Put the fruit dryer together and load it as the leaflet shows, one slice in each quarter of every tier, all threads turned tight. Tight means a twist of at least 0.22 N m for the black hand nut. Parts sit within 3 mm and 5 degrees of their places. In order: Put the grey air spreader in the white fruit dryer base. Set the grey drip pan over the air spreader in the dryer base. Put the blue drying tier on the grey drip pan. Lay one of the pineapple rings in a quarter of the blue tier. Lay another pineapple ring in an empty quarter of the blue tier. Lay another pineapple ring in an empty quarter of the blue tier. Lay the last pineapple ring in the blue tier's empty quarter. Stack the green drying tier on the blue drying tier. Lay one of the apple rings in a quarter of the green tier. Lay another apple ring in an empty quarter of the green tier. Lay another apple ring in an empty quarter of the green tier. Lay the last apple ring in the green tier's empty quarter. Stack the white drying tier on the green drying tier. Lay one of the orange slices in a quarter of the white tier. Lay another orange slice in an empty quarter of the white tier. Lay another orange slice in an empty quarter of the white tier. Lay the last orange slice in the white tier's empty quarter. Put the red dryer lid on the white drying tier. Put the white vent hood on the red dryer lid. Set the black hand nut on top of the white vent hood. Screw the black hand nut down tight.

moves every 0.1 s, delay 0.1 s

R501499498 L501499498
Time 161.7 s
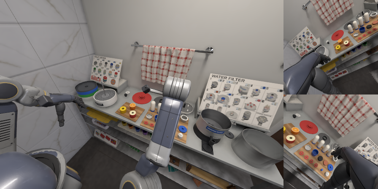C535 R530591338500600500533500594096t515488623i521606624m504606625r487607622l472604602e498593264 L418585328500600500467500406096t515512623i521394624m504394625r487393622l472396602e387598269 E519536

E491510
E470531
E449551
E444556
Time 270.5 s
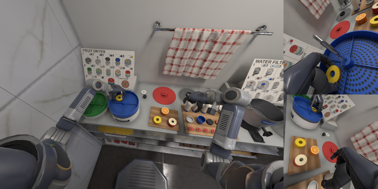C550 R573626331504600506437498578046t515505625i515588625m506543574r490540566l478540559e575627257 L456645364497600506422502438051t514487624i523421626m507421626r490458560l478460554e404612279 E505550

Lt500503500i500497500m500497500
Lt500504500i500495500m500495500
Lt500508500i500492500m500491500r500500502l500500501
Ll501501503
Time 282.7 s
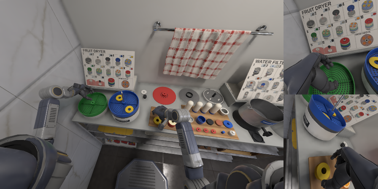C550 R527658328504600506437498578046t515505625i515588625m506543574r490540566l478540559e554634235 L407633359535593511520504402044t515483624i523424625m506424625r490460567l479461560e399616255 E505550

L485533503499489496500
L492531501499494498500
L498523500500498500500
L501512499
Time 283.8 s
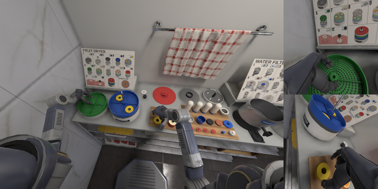C550 R527658328504600506437498578046t515505625i515588625m506543574r490540566l478540559e554634235 L400649361539591515536500407044t515483624i523424625m506424625r490460567l479461560e405621254 E505550

hold
L501499499
hold
R501501499
R501508499
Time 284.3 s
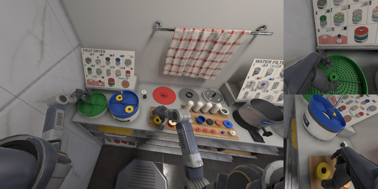C550 R527658328504600506437498578046t515505625i515588625m506543574r490540566l478540559e554634235 L400649361539591515536500407044t515483624i523424625m506424625r490460567l479461560e405621254 E505550

R502515498
R502516498
R501514498
R501508499
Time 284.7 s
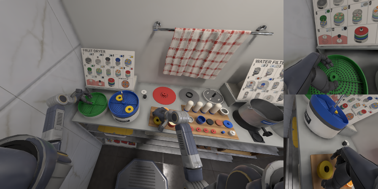C550 R527664328504600506437498578046t515505625i515588625m506543574r490540566l478540559e552634233 L400649361539591515536500407044t515483624i523424625m506424625r490460567l479461560e405621254 E505550

hold
hold
Rt500503500i500496500
Rt500510500i500490500
Rt500504500i500496500r500500499
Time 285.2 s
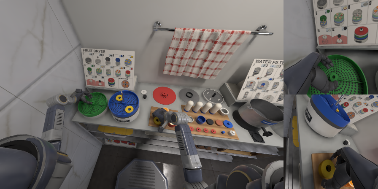C550 R527666328504600506437498578040t515508625i515584625m506543574r490540566l478540559e552634232 L400649361539591515536500407044t515483624i523424625m506424625r490460567l479461560e405621254 E505550

Ri500498500r500501500
Rt500503500i500497500
Rt500503500r500500501
Rt500504500
Rt500502500
Rt500506499i500493499m500500498r500500497l501500498
Rm500500497
Rt500507499i500492499m500500497r500500497l501500497
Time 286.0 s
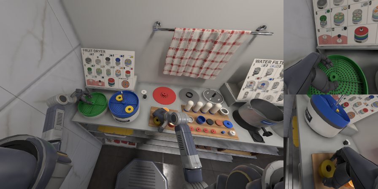C550 R527666328504600506437498578034t515512625i515580625m506543573r490540566l479540559e552634232 L400649361539591515536500407044t515483624i523424625m506424625r490460567l479461560e405621254 E505550

Rt500508500i501492500m500500497r500500497
Rm500500497r500500497l500500498
Rm500500497r500500497l500500498
hold
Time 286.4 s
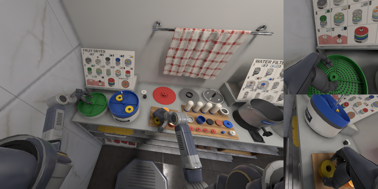C550 R527666328504600506437498578033t515513625i515578626m506543569r490540561l479540555e552634232 L400649361539591515536500407044t515483624i523424625m506424625r490460567l479461560e405621254 E505550

R501498499t500506499i500494499m500500497r500501498l500501498
R501489499m500501498
R500478499t500505499i500495499m500501499
R500465500t500505500m500500501r500501500l500500501
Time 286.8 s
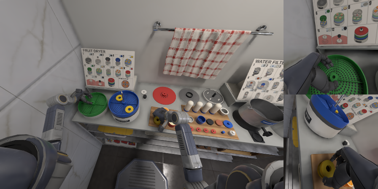C550 R527661328504600506437498578033t515513624i515578625m506544566r490541559l479541553e553634234 L400649361539591515536500407044t515483624i523424625m506424625r490460567l479461560e405621254 E505550

R498455501t500506500
R492453505t500507500i501494500
R484456510t500508500i501493500m500500499r500501499l500500499e524494546
R475463517e522489553
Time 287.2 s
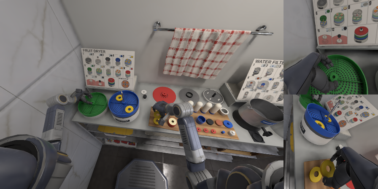C550 R524644330504600506437498578033t515513624i515578625m506544567r490542559l478541554e557633243 L400649361539591515536500407044t515483624i523424625m506424625r490460567l479461560e405621254 E505550

R469472522t500507499
R462480525500500500500t500506499i500493499
R460487527t500505499i500494499m500500501l501500501
R459491527t500504500i500495500r500499501
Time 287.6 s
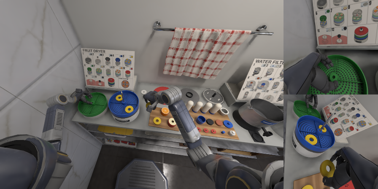C550 R510632340505600505438499578033t515513624i515578626m506544566r490542558l478541553e563627266 L400649361539591515536500407044t515483624i523424625m506424625r490460567l479461560e405621254 E505550

R459493527i501496500m500500502r500499502
R459495528l500500501
R460497528
R462503527
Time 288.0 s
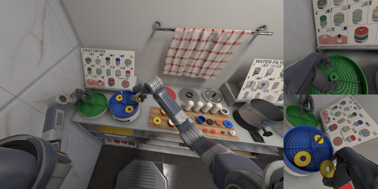C550 R491630353505600505438499578033t515513624i515578626m506544568r490541560l479541554e557618283 L400649361539591515536500407044t515483624i523424625m506424625r490460567l479461560e405621254 E505550

R466512524
R479524515t500506499i500495499
R493532505
R501530500i500494499
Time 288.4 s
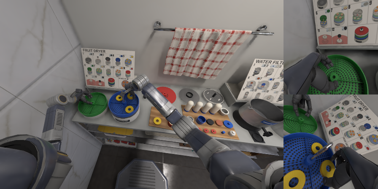C550 R479637362505600505438499578033t515513624i515578626m506544568r490541560l478541555e548611290 L401649361539591515536500407044t515483624i523424625m506424625r490460567l479461560e406621253 E505550

R502521499t500507500i500493499m500500499r500500499
R502511499t500508500i501492499l500500499
Rm500500498r499501498
Rl500500498
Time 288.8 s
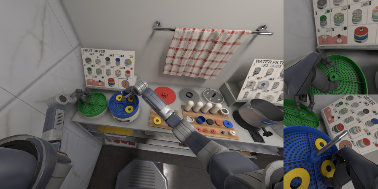C550 R479645362504600505438498578033t515513624i515578625m506544567r490541560l478540554e548614287 L400649361539591515536500407044t515483624i523424625m506424625r490460567l479461560e405621254 E505550

Rt500507499
Ri500494500
Rt500506500l501500500
R502499499l501500501
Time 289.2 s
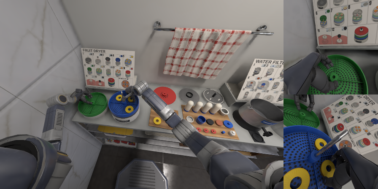C550 R479645362504600506438498578033t515513624i515578625m506544566r490542558l478540552e548614287 L400649361539591515536500407044t515483624i523424625m506424625r490460567l479461560e405621254 E505550

Rt500505500m500500501r500500501
Ri501495499r500499501
Rt500504499i501496499m500500502r500499501l500500501
Ri501497500m500500502r500499502l500500502
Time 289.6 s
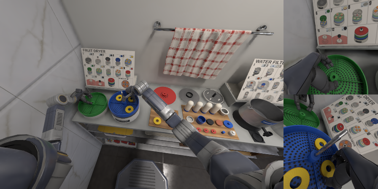C550 R479645362504600506438498578033t515513625i515578625m506544567r490542559l479540553e549614287 L401649361539591515536500407044t515483624i523424625m506424625r490460567l479461560e405621254 E505550

Rt500503500i500497500r500500501l500500501
Rt500501500i500499500m500500499
Rt500499501i499500500r500500499l500500499
Rt500498500i500502500r500500499
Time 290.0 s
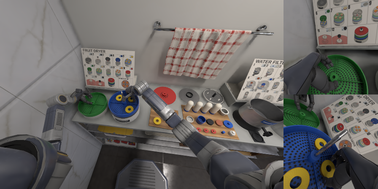C550 R479645362504600506438498578034t515512624i515579625m506544567r490542560l478540555e549614287 L400649361539591515536500407044t515483624i523424625m506424625r490460567l479461560e405621254 E505550

Rt500497500i500503500
Rt500496500i500504500
Rt500494500i500508500m500500503r500500502l501500502
Rm500500505r500499504
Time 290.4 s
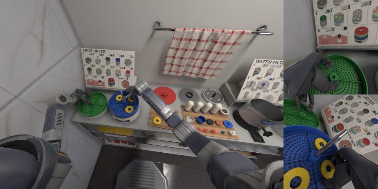C550 R479645362504600506438498578040t515508625i515583626m506544567r490541560l478540554e548614287 L400649361539591515536500407044t515483624i523424625m506424625r490460567l479461560e405621254 E505550

Rm500500506r500499505
Rr500499503l500500502
R501498499m500500503r500500502
R501488499r500500502l500500502
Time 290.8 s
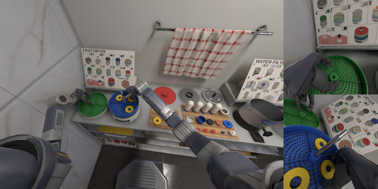C550 R479645362504600506438498578047t515504625i515588626m506544573r490540564l478540557e548614287 L401649361539591515536500407044t515483624i523424625m506424625r490460567l479461560e405621254 E505550

R503476498t500501500
R510467493e507493507
R519465486l500499501
R531477477
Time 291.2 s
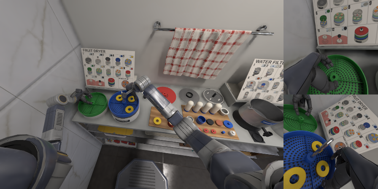C550 R482634360504600506438498578046t515505625i515589626m506544574r490540566l478540558e550613289 L401649361539591515536500407044t515483624i523424625m506424625r490460567l479461560e406621253 E505550

R541492471
R545501468l501500501
R545505468
R545508468
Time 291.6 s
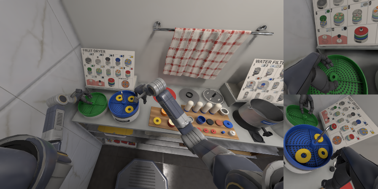C550 R499630348504600506438497578046t515505625i515589626m506544574r490540566l478539559e559620280 L400649361539591515536500407044t515483624i523424625m506424625r490460567l479461560e405621254 E505550

R544510468
R543514469
R541520471
R534528476
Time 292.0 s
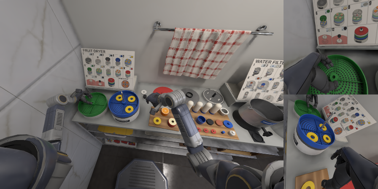C550 R520637333504600506438497578046t515505625i515589626m506544574r490540566l479539560e562631255 L400649361539591515536500407044t515483624i523424625m506424625r490460567l479461560e405621254 E505550

R525535481
R516540488
R509541493
R504534497
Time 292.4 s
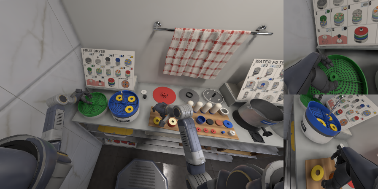C550 R527654328504600506438498578046t515505625i515589626m506544574r490540566l479539560e555634237 L400649361539591515536500407044t515483624i523424625m506424625r490460567l479461560e405621254 E505550

R502524498
R501513499
hold
hold
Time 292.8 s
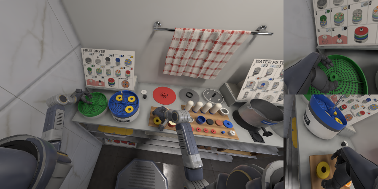C550 R527660328504600506438498578046t515505625i515589626m506544574r490540566l479539560e553634234 L400649361539591515536500407044t515483624i523424625m506424625r490460567l479461560e405621254 E505550

hold
R500508499
R500516499
R500517499
R501514499
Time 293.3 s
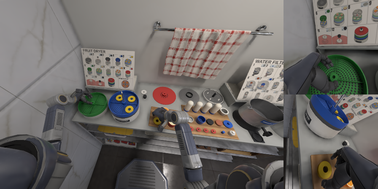C550 R527664328504600505438499578046t515505625i515589626m506544574r490540566l479539560e552634233 L400649361539591515536500407044t515483624i523424625m506424625r490460567l479461560e405621254 E505550

R501508499
hold
R500500499
Rt500503500i500496500
Rt500510500i500490500
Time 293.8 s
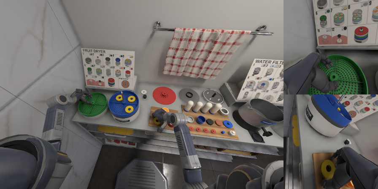C550 R527668328505600506438498578046t515505625i515588626m506544574r490540566l479539560e552634232 L400649361539591515536500407044t515483624i523424625m506424625r490460567l479461560e405621254 E505550

Rt500504500i500496500m500500499r500500499l500500499
Rt501508500i501494500m500500497r500500497l500500497
Rt501508500i501494500
Rm500500497r500500497l501500497
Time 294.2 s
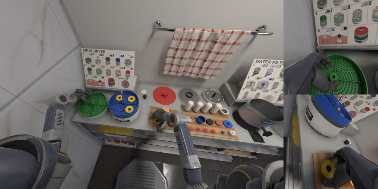C550 R527668328505600506438499578037t515511625i515581626m506544572r490540564l479539558e552634232 L400649361539591515536500407044t515483624i523424625m506424625r490460567l479461560e405621254 E505550

Rt501508499i500494499m500500497r500500497l501501498
Rt501508499i500494499m500500497l501501498
Rt500508499i500493499m500500497r500500497l500500498
Rm500500497l500500498
Rm500500497r500501497l500500498
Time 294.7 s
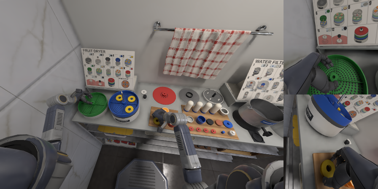C550 R527668328505600506438499578034t515513624i515579625m506544568r490540561l479540555e552634232 L400649361539591515536500407044t515483624i523424625m506424625r490460567l479461560e405621254 E505550

R501498499
R501489499m500501498l500501499
R501478499
R500466499t501507500r500501499
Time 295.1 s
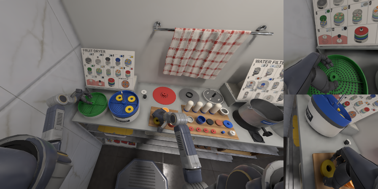C550 R527665328505600506438498578034t514513624i515579625m506544565r490541558l478541552e552634233 L400649361539591515536500407044t515483624i523424625m506424625r490460567l479461560e405621254 E505550

R497456499
R490453498
R482455498
R472461496e517495536
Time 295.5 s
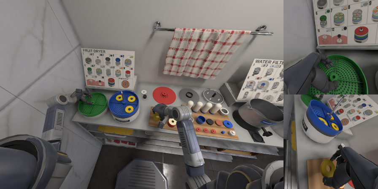C550 R525649328505600506438498578034t515513624i515579625m506545564r490542558l478541552e556634240 L400649361539591515536500407044t515483624i523424625m506424625r490460567l479461560e405621254 E505550

R463469495
R457479494
R453487494
R452491494
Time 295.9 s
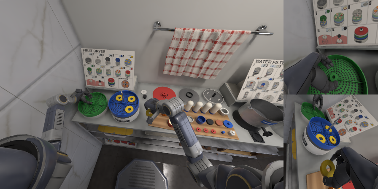C550 R509635326505600506438498578034t515513624i515579625m506545564r490542557l478541552e561631255 L400649361539591515536500407044t515483624i523424625m506424625r490460567l479461560e405621254 E505550

R451493494
R451493495
R451494497
R452495503
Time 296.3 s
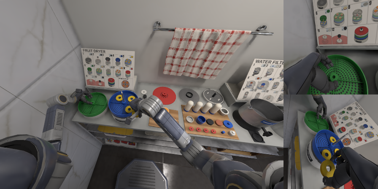C550 R487631324505600505438499578034t515513625i515579625m506545564r490542557l478541552e556626270 L400649361539591515536500407044t515483624i523424625m506424625r490460567l479461560e405621254 E505550

R454496511
R457497521
R462499528
R466504530
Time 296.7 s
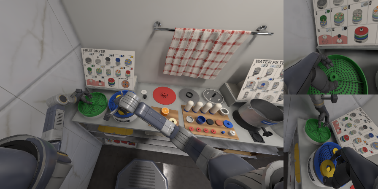C550 R466630329505600505438499578034t515513625i515579625m506545564r490542557l478541552e544618283 L401649361539591515536500407044t515483624i523424625m506424625r490460567l479461560e405621254 E505550

R472511528
R484523518e492494505
R495531507
R501528501
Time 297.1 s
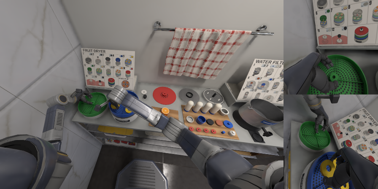C550 R454635340505600505438499578034t515513625i515579625m506545564r490542557l478541552e536611289 L401649361539591515536500407044t515483624i523424625m506424625r490460567l479461560e406621253 E505550

R502520499
R502510500
hold
hold
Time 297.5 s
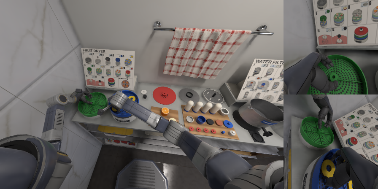C550 R453644341505600506438499578034t515513625i515579625m506545564r490542557l478541552e537613287 L401648361539591515536500407044t515483624i523424625m506424625r490460567l479461560e405621254 E505550

hold
Rt500505500i501495500 L501507498
Rt500502500i500498500 L502514498e503501497
Rt500499500i500501500 L502516498e503501498
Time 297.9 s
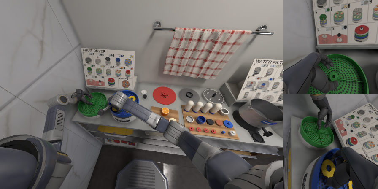C550 R453644341504600506438498578034t515513625i515580625m506545564r490542557l478541552e537613286 L401651360539591515536500407044t515483624i523424625m506424625r490460567l479461560e406621253 E505550

Rt500498500i500502500 L500515498e503502499
Rt500497500i500503500 L500514498
Rt500496500i500504500 L501512499
Rt500493500i500507500m500499504r500500503l500498502 L501507499
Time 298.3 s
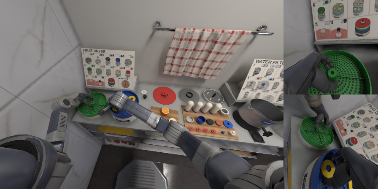C550 R453645341504600506438498578038t515511625i515582625m506545564r490542557l478541552e537613286 L401658360539591515536500407044t515483624i523424625m506424625r490460567l479461560e408622252 E505550

Rm500500506r500499504l501498503
Rm500500506l501498503
Rt501499500m500500505l501498503 L501498499t500495500i500504500m500504500
Rm500499504r500500502l500500502 Lt500488500i500511500m500512500
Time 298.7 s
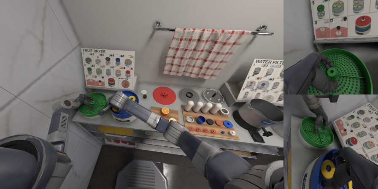C550 R453645341504600506438498578047t515504625i515589625m506544571r490541561l479538556e537613286 L401659360539591515536500407042t515482624i523425625m506425625r490460567l479461560e408623252 E505550

Rl500500502 Lt500488500i500511500
Rr500500502 Lt500498500i500502500m500501500
Rr500500502l500500502 Lt500496499i500500499m500501499r500500499l500500499
Rr500500502 Lt501491497i500502499m500503498r500500497l501500497
R501498498r500500502 Lt501485496i499507499m500508498
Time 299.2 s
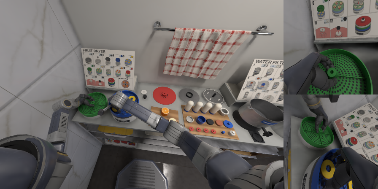C550 R453645341504600506438498578046t515505625i515589625m506543574r490541564l479538558e537613286 L401659360539591515536500407027t515474625i523432625m506432625r490460566l478461560e408623252 E505550

R501488499l500501501 Lr500500497l501499497
R501476499r500499501 Lt501488497r500500497l501500497
R501463499 Lr500500497
R501454499 Lr500500497l500500498
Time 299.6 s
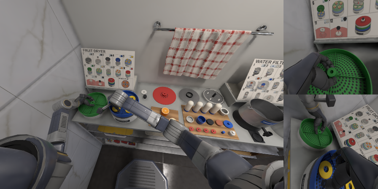C550 R453638341504600506438498578046t515505625i515589625m506543574r490540566l478539560e536611289 L401659360539591515536500407023t515471624i523434625m506433625r490460562l479461556e408623252 E505550

R501448499 Lr500500497l500500498
R502447498
R509450498 Lr500499497l500499498
R518455497e503482514
